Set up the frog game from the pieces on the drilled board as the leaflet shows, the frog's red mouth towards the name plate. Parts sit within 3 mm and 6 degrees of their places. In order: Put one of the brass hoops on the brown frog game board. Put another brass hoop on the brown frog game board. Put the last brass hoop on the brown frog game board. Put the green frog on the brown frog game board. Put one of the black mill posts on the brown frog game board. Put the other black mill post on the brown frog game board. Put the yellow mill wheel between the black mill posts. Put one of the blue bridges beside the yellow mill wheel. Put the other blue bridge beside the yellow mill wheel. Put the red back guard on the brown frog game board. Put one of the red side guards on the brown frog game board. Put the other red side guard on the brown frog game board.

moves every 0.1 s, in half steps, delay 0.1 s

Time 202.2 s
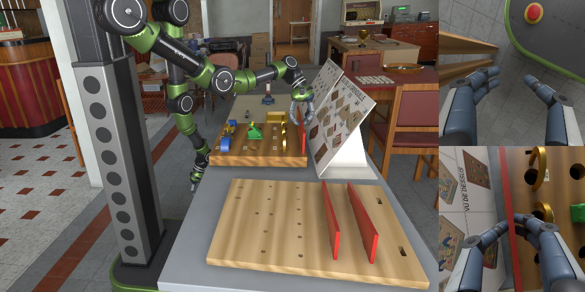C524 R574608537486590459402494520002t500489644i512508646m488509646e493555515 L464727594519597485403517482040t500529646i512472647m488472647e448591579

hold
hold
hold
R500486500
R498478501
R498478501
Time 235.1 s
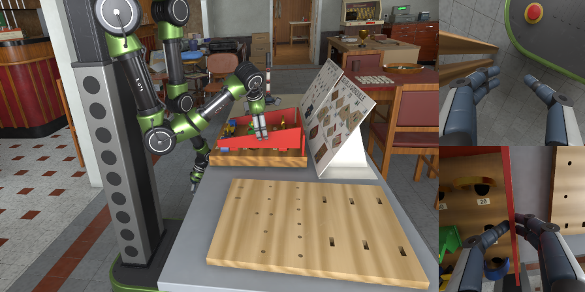C524 R532606501516598490482493402002t500490644i512509646m488509646e445590475 L464727594519597485403517482040t500529646i512472647m488472647e448591579

R497506499500498500500
hold
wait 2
R498500501
R498502501
R498506501501498497500
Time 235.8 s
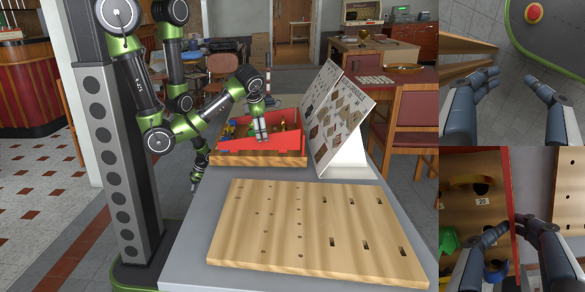C524 R532607501516598490483493402002t500490644i512509646m488509646e444590475 L464727594519597485403517482040t500529646i512472647m488472647e448591579

R498510501
R497512499
R497512499
R497512499
R498512501
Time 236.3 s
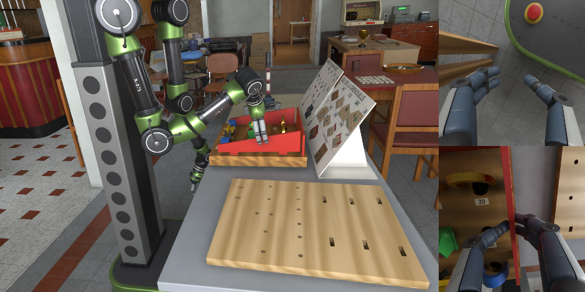C524 R532610501517598491483494402002t500490644i512509646m488509646e443590475 L464727594520597485403517482040t500529646i512472647m488472647e448591579

R498512501
R498512501
R497512499
hold
hold
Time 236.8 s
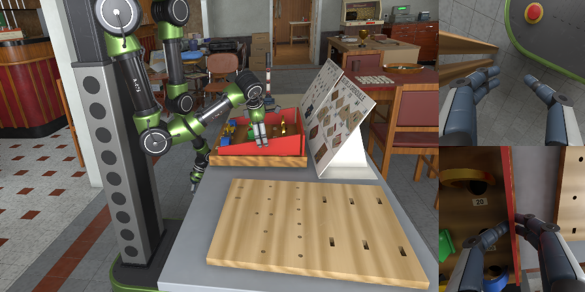C524 R532613501517598491483494402002t500490644i512509646m488509646e442591475 L464727594520597485403517482040t500529646i512472647m488472647e448591579

hold
Rt500510496i500490496m500490496
R498498501t500502499i500498499m500498499
Rt500499500i500501500m500501500
Rt500498500i500502500m500502500
R497498499t500497500i500503500m500503500
Rt500494500i500506500m500507500
Rt500494500
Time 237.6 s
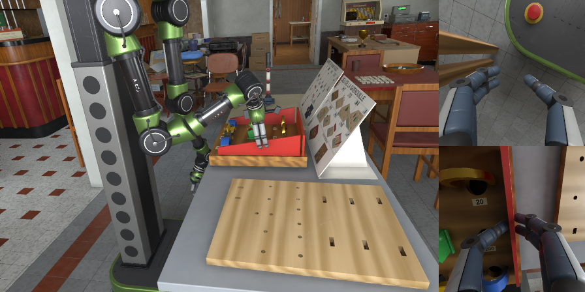C524 R532613501517598491483494402008t500487645i512512646m488512647e442591475 L464727594520597485403517482040t500529646i512472647m488472647e448591579

Rt500496501i500504500
hold
R499484498
R499460496i500501500
R495434481499500496500t500492500i500509500m500508500
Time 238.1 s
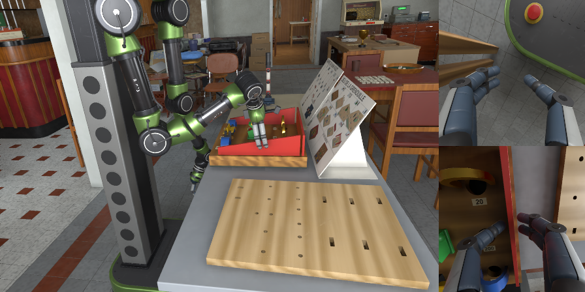C524 R532612501517598491483494402019t500481646i512517646m488518647e442591475 L464727594520597485403517482040t500529646i512472647m488472647e448591579

R488418455498500490500t500483500i500517500m500517500
R481418426496500484500t500482500i500518500m500518500
R474428403496500478500i500513500
R472442391495500476500
R471448387495500474500
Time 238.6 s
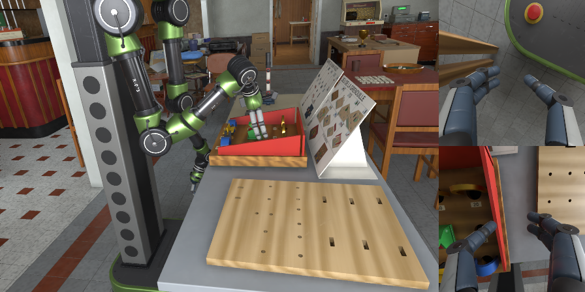C524 R530597490525596490483494402054t500463646i512535646m488535647e442591474 L464727594520597485403517482040t500529646i512472647m488472647e448591579

R475456398493500477500
R479464416495500481500m500501500
R485476444496502489500
R491488469498502494500
hold
